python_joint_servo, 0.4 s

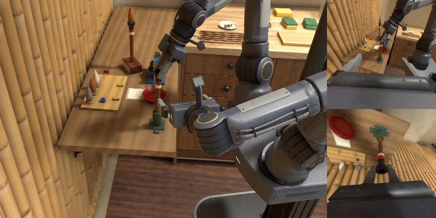R joints -29 1 -7 113 -31 49 27, 434 -138 234, 46 7 -89, -14 99 0, 32. L joints 17 9 7 97 49 84 72, 420 151 325, 5 -94 -33, -100 -5 -1, 110. Torso joints 501. Base. Camera 611 853 860, -16 -77 -61, -99 17 4
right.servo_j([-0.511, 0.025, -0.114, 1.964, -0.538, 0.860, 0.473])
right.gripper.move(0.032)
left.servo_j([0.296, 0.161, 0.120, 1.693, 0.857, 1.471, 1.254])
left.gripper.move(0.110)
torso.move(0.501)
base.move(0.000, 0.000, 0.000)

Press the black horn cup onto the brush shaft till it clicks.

right.servo_j([-0.501, 0.039, -0.120, 1.997, -0.553, 0.812, 0.487])
right.gripper.move(0.000)
left.servo_j([0.295, 0.163, 0.120, 1.692, 0.857, 1.470, 1.255])
